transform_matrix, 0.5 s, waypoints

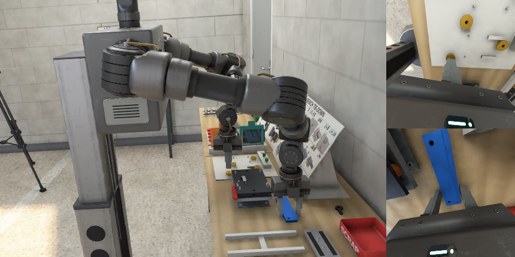R 510 -99 7, 0 0 -100, 100 1 0, 46. L 347 205 44, 0 0 -100, 99 -17 0, 0. Base. Camera 232 -1069 637, -1 95 -32, 100 -1 -6
right matrix: -0.006 1.000 -0.002 0.510 1.000 0.006 0.001 -0.099 0.001 -0.002 -1.000 0.007; gripper: 0.046
left matrix: 0.165 0.986 0.001 0.347 0.986 -0.165 -0.001 0.205 -0.001 0.001 -1.000 0.044; gripper: 0.000
base: 0.000 0.000 0.000

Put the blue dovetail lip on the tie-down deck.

right matrix: 0.020 1.000 -0.002 0.510 1.000 -0.020 0.000 -0.097 0.000 -0.002 -1.000 0.017; gripper: 0.029
left matrix: 0.165 0.986 -0.002 0.348 0.986 -0.165 -0.002 0.205 -0.002 -0.002 -1.000 0.045; gripper: 0.031
base: 0.000 0.000 0.001
